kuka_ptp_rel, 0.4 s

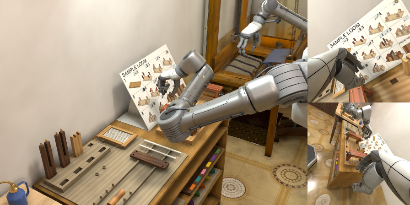R joints 50 54 -24 96 98 -89 -40, 649 -269 1003, 0 0 -100, 12 99 0, 43, tips 14 21 134, 25 80 136, 7 80 135, -11 43 71. L joints 43 43 -47 114 19 -98 82, 672 230 919, 10 3 -99, -91 -40 -10, 24, tips 15 -31 134, 26 -71 136, 7 -71 135, -10 -43 71. Torso joints 709. Base. Camera -424 1068 1678, 71 -49 -51, -58 -82 -2

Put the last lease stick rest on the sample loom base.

R: PTP_REL {A1 0.08, A2 -0.01, A3 -0.01, A4 -0.09, A5 0.03, A6 -0.05, A7 -0.02}
R: GRIP(43.2)
L: PTP_REL {A1 -7.90, A2 11.33, A3 6.55, A4 3.80, A5 3.76, A6 8.13, A7 -4.44}
L: GRIP(24.3)
